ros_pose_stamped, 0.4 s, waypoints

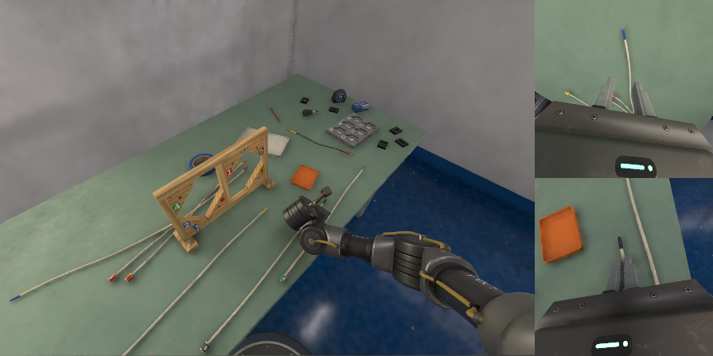R 582 -186 16, 54 -45 -71, -64 -77 0, 4. L 310 693 165, 5 -28 -96, 98 17 0, 32. Base. Head 0 50. Camera 126 0 725, 64 0 -76, 0 -100 0
right_pose: {position: {x: 0.5816, y: -0.1860, z: 0.0155}, orientation: {x: 0.869, y: -0.314, z: 0.360, w: 0.130}}
right_gripper: {position: 0.0042}
left_pose: {position: {x: 0.3098, y: 0.6931, z: 0.1651}, orientation: {x: 0.636, y: 0.758, z: -0.092, w: 0.108}}
left_gripper: {position: 0.0318}
base: {forward: 0.0000, left: 0.0000, turn_left: 0.000}
head: {pan: -0.001, tilt: 0.871}

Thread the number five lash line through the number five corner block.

right_pose: {position: {x: 0.5836, y: -0.1840, z: 0.0175}, orientation: {x: 0.872, y: -0.308, z: 0.360, w: 0.123}}
right_gripper: {position: 0.0000}
left_pose: {position: {x: 0.3139, y: 0.6873, z: 0.1658}, orientation: {x: 0.637, y: 0.758, z: -0.090, w: 0.104}}
head: {pan: -0.004, tilt: 0.872}
